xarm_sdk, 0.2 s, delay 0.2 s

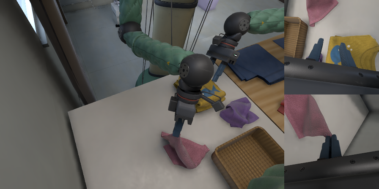R 837 -16 215, 50 -9 -86, 85 -14 51, 2. L 572 132 200, 57 -25 -78, -78 -46 -42, 40. Base. Camera 1041 -117 716, -56 -4 -83, -10 99 2
right.set_servo_cartesian([836.8, -16.3, 214.9, 149.3, 0.0, 80.4])
right.set_gripper_position(19)
left.set_servo_cartesian([571.5, 131.6, 199.6, -151.8, -27.2, -73.3])
left.set_gripper_position(313)
base.move(0.0, 0.0, 0.0)

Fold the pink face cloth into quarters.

right.set_servo_cartesian([867.0, -54.1, 168.8, 155.3, -0.1, 80.5])
right.set_gripper_position(0)
left.set_servo_cartesian([571.6, 131.7, 199.6, -151.8, -27.2, -73.3])
